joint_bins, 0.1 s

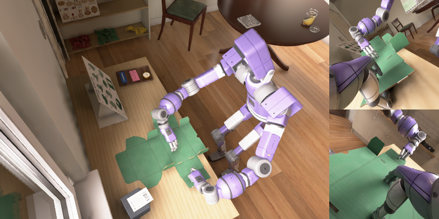R joints 85 14 -47 56 79 -83 -74, 570 -34 17, 1 0 -100, -18 98 0, 83, tips 15 -2 124, 21 96 126, 4 96 125, -12 97 121. L joints 75 37 -36 54 101 -86 -92, 545 232 5, 0 -24 -97, 0 97 -24, 27, tips 16 -18 106, 16 -76 107, 6 -43 74, -10 -40 66. Torso joints 389. Base. Camera 962 622 1377, -27 -53 -80, -90 42 3

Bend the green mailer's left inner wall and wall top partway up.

128 128 128 128 128 128 128 231 128 128 128 128 128 128 128 128 128 128 128 128 128 129 128 131 128 128 131 71 128 128 128 128 128 128 128 128 128 128 128 128 128 128 128 128
